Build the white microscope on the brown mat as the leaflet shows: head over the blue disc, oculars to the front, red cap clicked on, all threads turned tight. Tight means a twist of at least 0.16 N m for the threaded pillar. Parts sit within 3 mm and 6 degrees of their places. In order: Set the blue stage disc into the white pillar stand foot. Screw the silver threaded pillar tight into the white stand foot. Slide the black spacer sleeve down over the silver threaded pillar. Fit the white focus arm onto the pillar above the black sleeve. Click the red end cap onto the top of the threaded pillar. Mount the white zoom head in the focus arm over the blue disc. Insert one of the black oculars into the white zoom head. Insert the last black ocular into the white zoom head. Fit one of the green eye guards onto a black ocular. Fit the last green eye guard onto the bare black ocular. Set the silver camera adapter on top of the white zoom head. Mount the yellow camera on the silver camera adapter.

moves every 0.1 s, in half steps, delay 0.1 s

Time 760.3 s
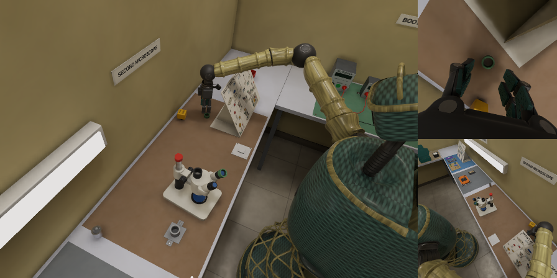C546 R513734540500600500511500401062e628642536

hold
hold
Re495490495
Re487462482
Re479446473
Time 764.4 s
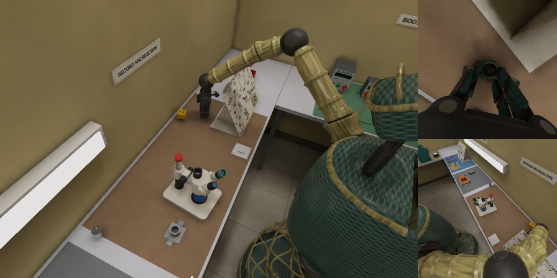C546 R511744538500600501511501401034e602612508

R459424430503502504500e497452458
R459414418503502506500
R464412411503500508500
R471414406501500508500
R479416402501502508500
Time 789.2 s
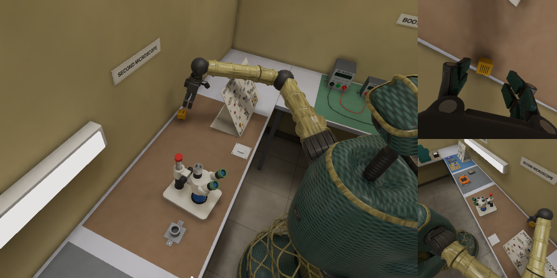C546 R489717531478597503484500401076e618684546

hold
hold
hold
hold
hold
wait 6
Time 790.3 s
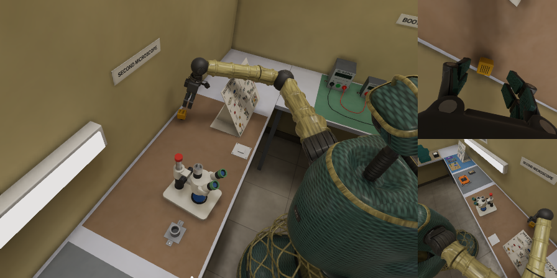C546 R489717532478597503484500401076e618685546

hold
hold
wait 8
R499500496
B500500498
R497500494 B500500496
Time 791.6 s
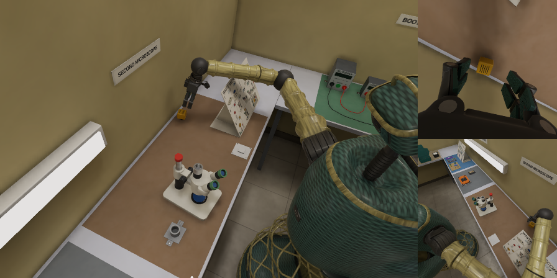C546 R489717531478597503484500401076e618684546

R495500493 B500500495
R492500491500498500500 B500500493
R488500488 B500500491
R485498484500498500500 B500500489
R480498481500496502500 B500500488
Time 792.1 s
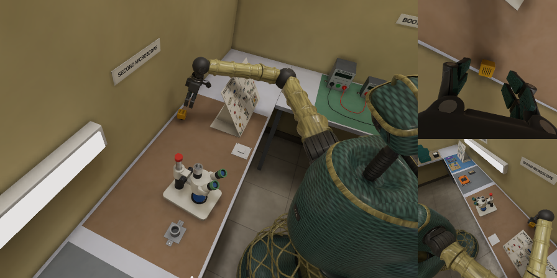C546 R491717534478598504482500402076e621681546

R478500478500496502500 B500500486
R473500474500496500500 B500500484
R470500471500494500500 B500500483
R465500466500494500500 B500500482
R463498462500494500500 B500500481
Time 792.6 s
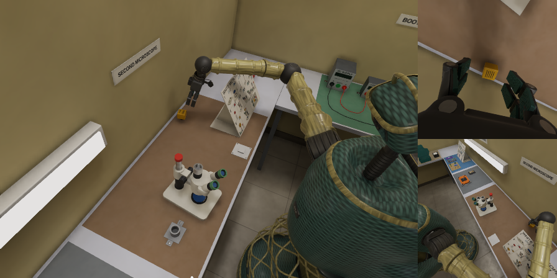C546 R494717536478597504481500402076e625672547

R458498461500492500500 B500500480
R458498459500492500500 B500500479
R454500457500492502500 B500500478
R452500458500492502500 B500500477
R452500456500492500500 B500500476
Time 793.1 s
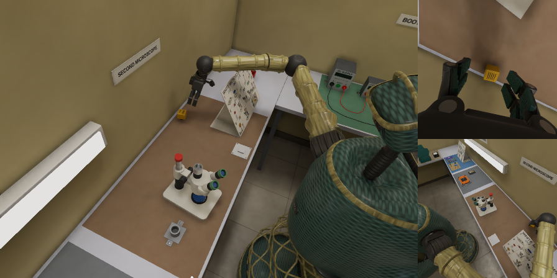C546 R496717537478597505480500402076e628662547

R449500454500492500500 B500500476
R447500455500492502500 B500500477
R445500453500490502500e445474487 B500500477
R445498451500490500500 B500500476
R447498451498490500500 B500500476
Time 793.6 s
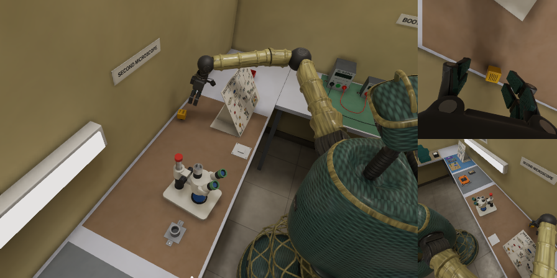C546 R497718539478598505479500402076e629650545

R446496449500492502500 B500500477
R446498449500492502500 B500500478
R445500451500490500500 B500500479
R447498453500490500500e445484485 B500500479
R449498454500492500500 B500500480
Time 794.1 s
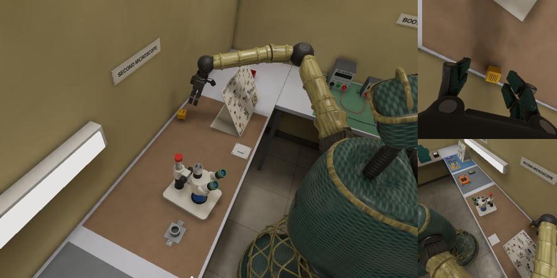C546 R497717538478597505480500402076e628643542

R453498455500492500500 B500500481
R453498455500492500500 B500500483
R454498459500494502500 B500500484
R457498463500494502500 B500500485
R463498466500494500500e464498490 B500500487
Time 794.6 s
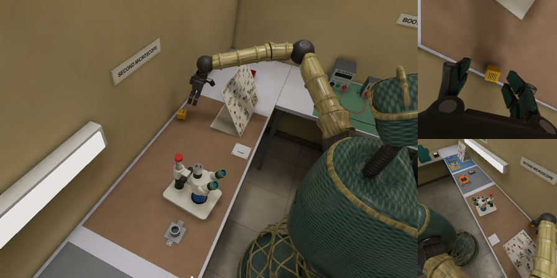C546 R495717537478597505480500402076e626639539

R466498467500494500500 B500500489
R468498471500494500500 B500500490
R473498474500496500500 B500500492
R478500478500496502500 B500500494
R480500481500496502500 B500500496
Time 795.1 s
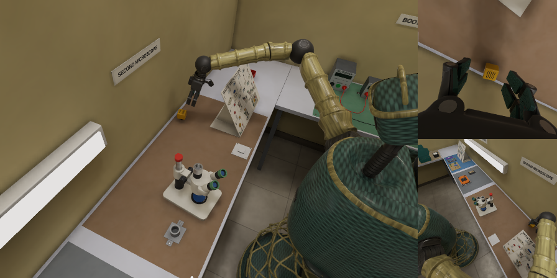C546 R493717535478597504481500402076e624638538

R485498484 B500500497
R488498488500498500500
R490498490
R492498491500498500500
hold
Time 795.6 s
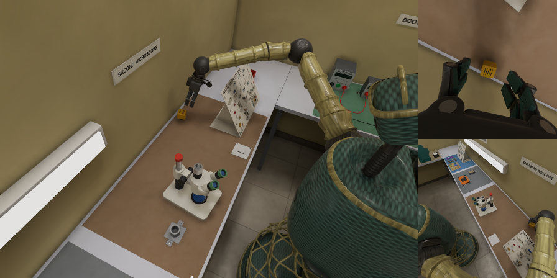C546 R491717533478597504483500401076e622637537

hold
R500500498
R498500498
hold
R502498500
hold
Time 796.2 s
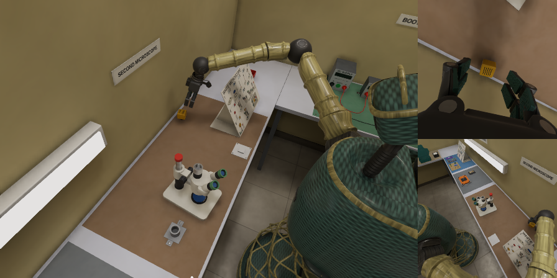C546 R491717533478597504483500401076e622637537

R495504497
R484518493
R478532492
R477544494
R478550500500498500500
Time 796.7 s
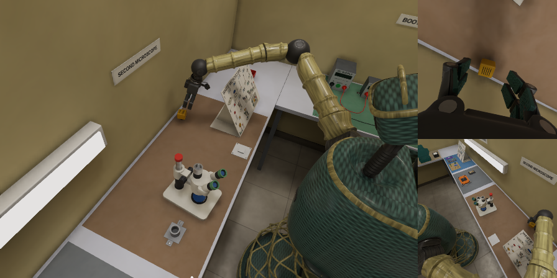C546 R487722532478597504483500401076e616638535

R480552502e471526499
R482550501e476526500
R484544501e480522500
R486538500
R488536500
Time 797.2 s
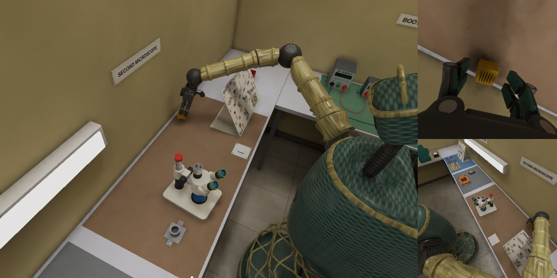C546 R482736532478597503484500401076e609645535

R488532500
R490526500
R494518501
hold
R500500498
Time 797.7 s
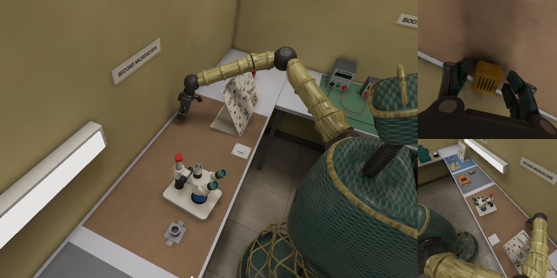C546 R480744533478597503484500401076e606647534

R500498498
hold
R500498500500500500460
R500498500500500500460
R500500498500500500460
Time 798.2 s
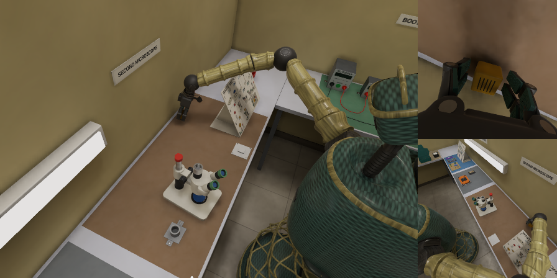C546 R479743533478597503484500401073e606647534

R500500498500500500467
hold
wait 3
R505486495
R512470486502498500500e517488503
R518452466502496500500e525478504
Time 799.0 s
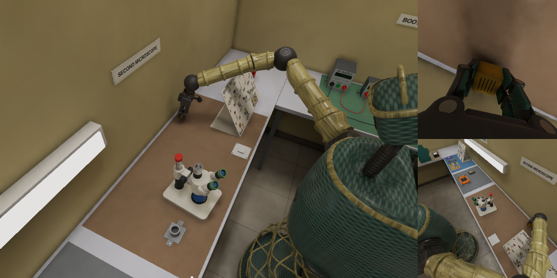C546 R480742532478597503484500401047e608646535

R525442445500492500500e529468501
R525432424500488500500e530462499
R527426412500484498500
R528426404500480498500
R525430398498476500500e517466493
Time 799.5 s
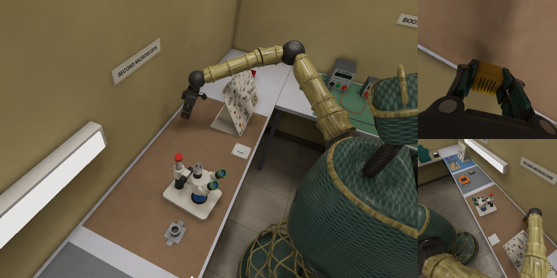C546 R487725514477597502495501400047e615635534

R520434395498472498500e508472490
R516438394500470498500e500472488
R513438390500466500500e493472485
R511438388500460500500e489474484
R509438389498456498500e480476481
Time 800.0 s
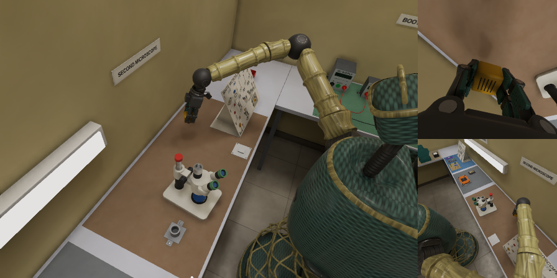C546 R493707485477597496523502403047e615627530

R507438389498456498500e478476480
R509436391500456500500e478474478
R515436390500456500500e476476478
R517438389498458500500e475476476
R517444389498462500500e470474471
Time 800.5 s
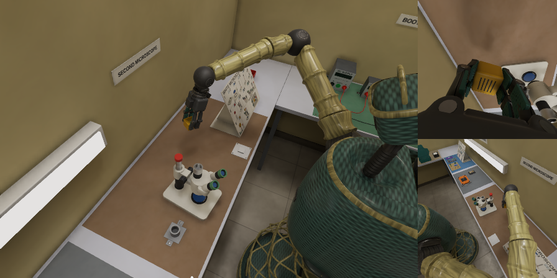C546 R496692459480597488557502418047e610621525

R520450387500466500500e468474469
R522456384500470500500e463474466
R522466382498474500500e460474460
R520476383498478500500e458474457
R519486391498482498500e456478457
